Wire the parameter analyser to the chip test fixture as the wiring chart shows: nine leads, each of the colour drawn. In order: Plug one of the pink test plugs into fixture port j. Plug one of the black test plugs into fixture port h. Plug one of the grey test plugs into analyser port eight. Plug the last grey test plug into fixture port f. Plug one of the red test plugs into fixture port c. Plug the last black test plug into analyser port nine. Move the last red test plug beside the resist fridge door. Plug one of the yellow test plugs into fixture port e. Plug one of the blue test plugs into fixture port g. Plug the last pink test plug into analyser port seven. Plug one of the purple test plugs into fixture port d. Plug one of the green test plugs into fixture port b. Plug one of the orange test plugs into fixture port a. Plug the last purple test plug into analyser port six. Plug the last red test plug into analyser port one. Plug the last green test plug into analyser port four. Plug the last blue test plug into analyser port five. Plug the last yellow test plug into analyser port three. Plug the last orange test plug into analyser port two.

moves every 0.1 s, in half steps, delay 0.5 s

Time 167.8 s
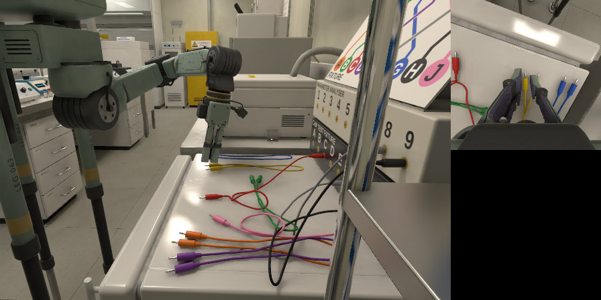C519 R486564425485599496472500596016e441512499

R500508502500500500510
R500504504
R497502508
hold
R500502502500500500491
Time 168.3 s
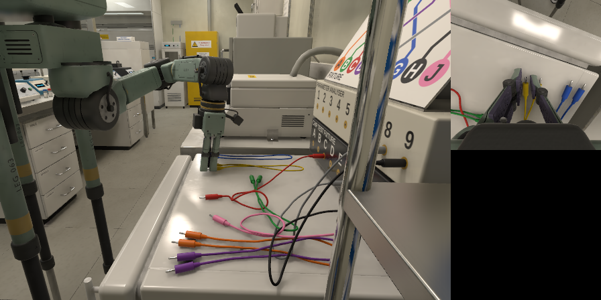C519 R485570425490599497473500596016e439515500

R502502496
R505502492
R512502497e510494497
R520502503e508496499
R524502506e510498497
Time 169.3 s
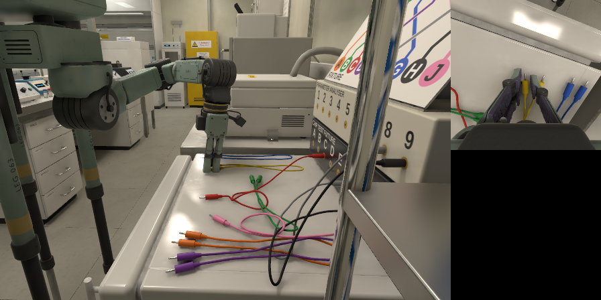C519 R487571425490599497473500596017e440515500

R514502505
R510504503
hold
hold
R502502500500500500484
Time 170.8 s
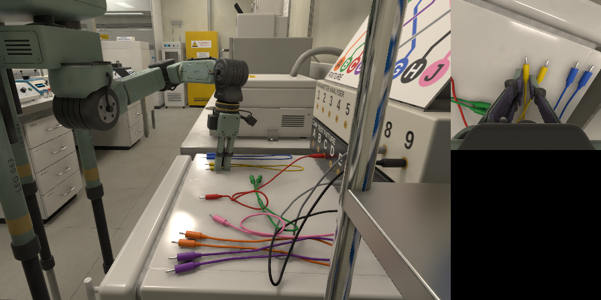C519 R495571427490599497473500596011e443515499

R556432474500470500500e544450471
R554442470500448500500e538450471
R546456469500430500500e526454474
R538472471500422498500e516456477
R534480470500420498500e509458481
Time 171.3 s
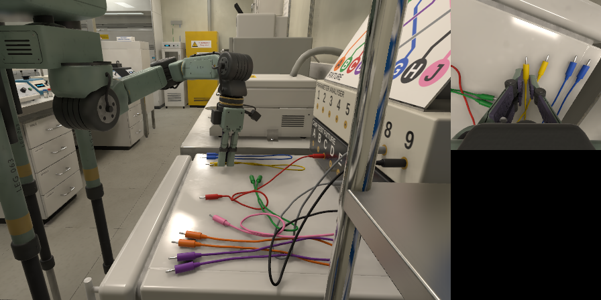C519 R499566426490599497471500596011e445514498

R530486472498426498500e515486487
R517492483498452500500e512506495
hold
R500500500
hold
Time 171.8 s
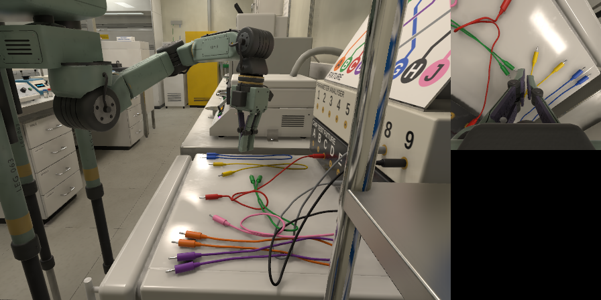C519 R510554420492599493431499572004e454501490

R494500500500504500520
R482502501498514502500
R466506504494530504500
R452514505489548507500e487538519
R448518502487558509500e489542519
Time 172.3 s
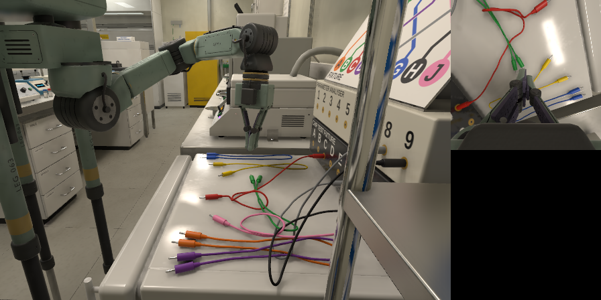C519 R514552416495599490410500544000e456500489

R448522502489558511500
R456526503493548510500
R470530502498530506500
R482528501498514504500
hold
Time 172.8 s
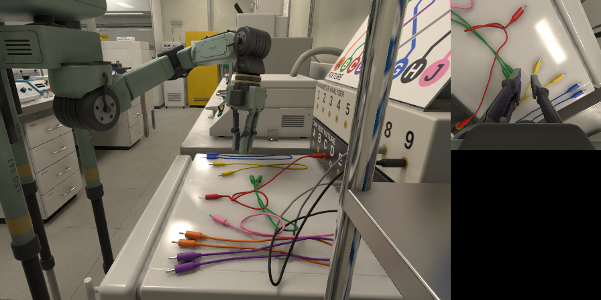C519 R508553416491599488421500561019e454505491

R498504500500502500500
hold
R500500500
R506504502
R515510509502498496500
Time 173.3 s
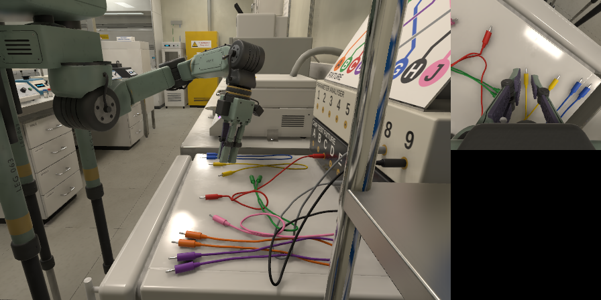C519 R497561417479597487447500585020e454514494

R521516514507498490500
R521520514511498485500e494488502
R515524511511498485500e492486501
R510528507507498488500
R504530502
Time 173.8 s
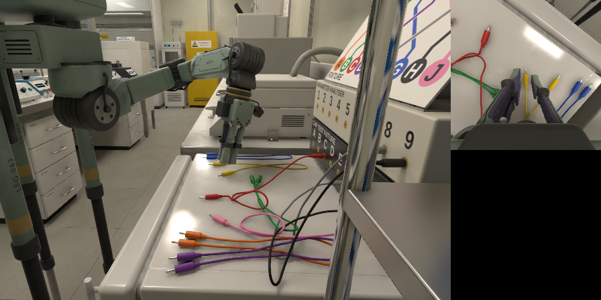C519 R498561417480597487448500585020e454515494

R502524500500500498500
R500518500
R500512500
R500508500
hold
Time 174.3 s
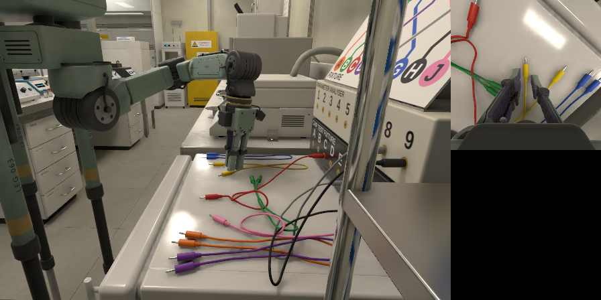C519 R502567420490599494446500584020e453514494

R500504502500500500480
hold
hold
hold
R500502500
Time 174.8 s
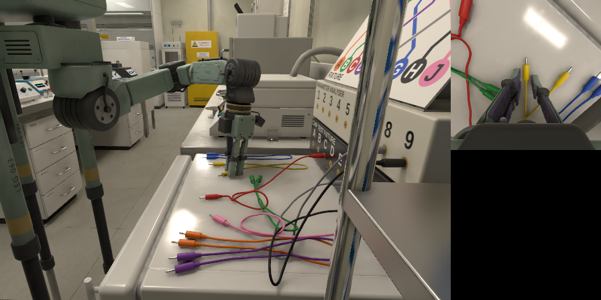C519 R502571420491599494446500584020e453516495

hold
hold
hold
hold
hold
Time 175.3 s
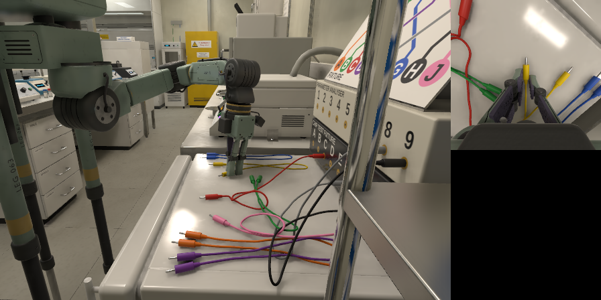C519 R502571420491599494446500584012e453517495

R500478500
R504450496500498500500e502470494
R511422489500484500500e509450485
R518410479500466500500e514442479
R524420474500446500500e512438477
R524440474500430502500e506438476
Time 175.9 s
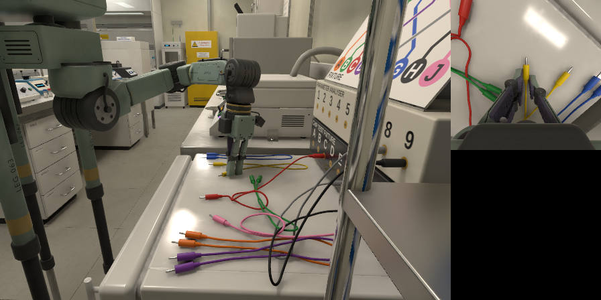C519 R502571420491599494446500584011e453517495

R524454474500420500500
R526464474500418500500e511476485
R526474474498418500500e517486483
R528480472498418500500e523498486
R528484472500418500500e527500484
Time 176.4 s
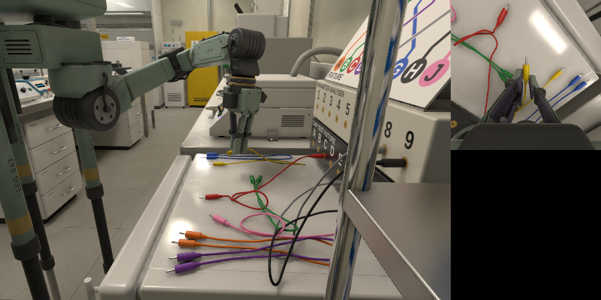C519 R505555417493599493433500574011e455505491

R530490472500420500500e531504482
R534496472500418500500e530498478
R534500470500418498500e532500476
R534506470500418498500e534500474
R536510471500416498500e538506475
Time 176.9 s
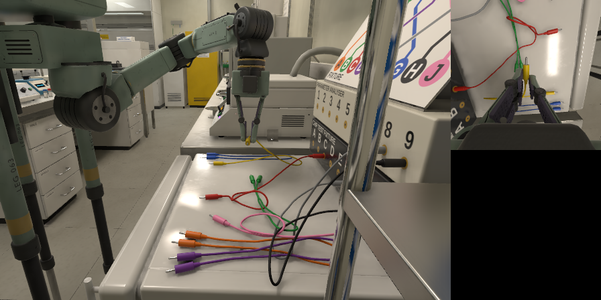C519 R513544409499599489400500504011e458497486

R536516473500416500500
R540520473500418500500e538508469
R548526471500420498500e543510463
R558536468498424498500e545506455
R570544471500446498500e546504451
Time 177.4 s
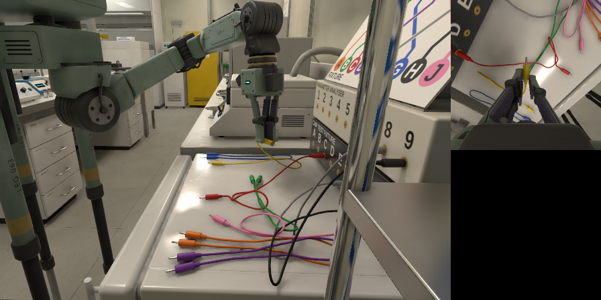C519 R521543402507599492422500437011e467497480

R576548475500472498500e546516453
R565540483e535520466
R549526492
R524510498
hold
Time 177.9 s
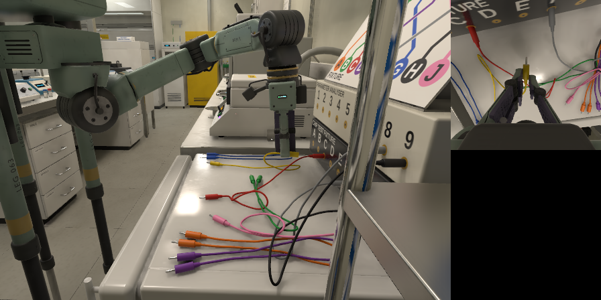C519 R533549394510599498484500401011e478498471

hold
R500500500500500500500
hold
R506500500
R512498501
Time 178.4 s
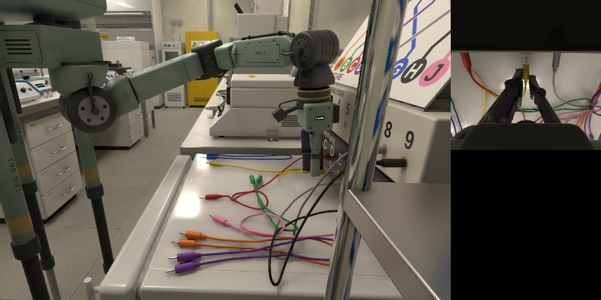C519 R547558390511599500497500400011e486502462

R516500499
R516500499
R514500499500500496500
R514500499499500490500
R516500499499500488500
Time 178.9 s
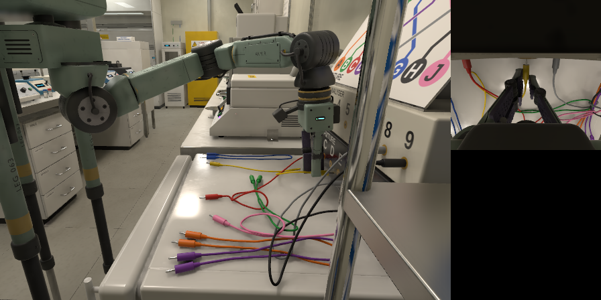C519 R548558390511599500497500400011e486502462

R516498499499500488500
R518498499
R520498499
hold
hold
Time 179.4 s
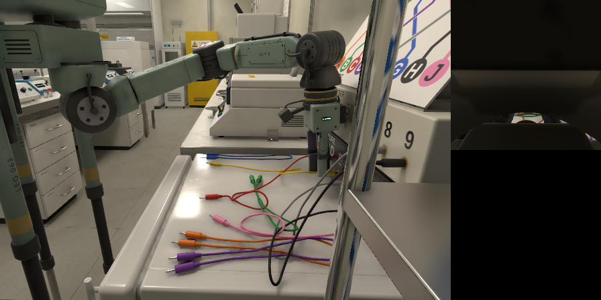C519 R551558390513599500497500400011e487503461

R504500500
R498500500500500498500
R496500500500500500500
hold
hold
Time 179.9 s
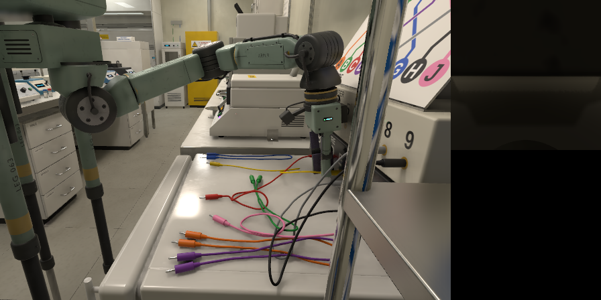C519 R553558390516599500497500400011e487503461

R498500500500500500510
Re498492498
hold
hold
R488494503
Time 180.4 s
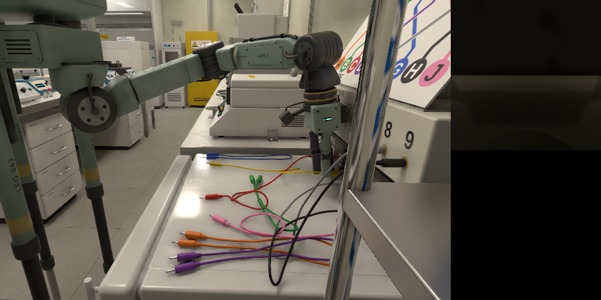C519 R553558390517599500497500400011e487503462

R468482506
R449472514500514500500
R438468524500538500500
R442474530500560500500e456506557
R448482532500574500500e456516557
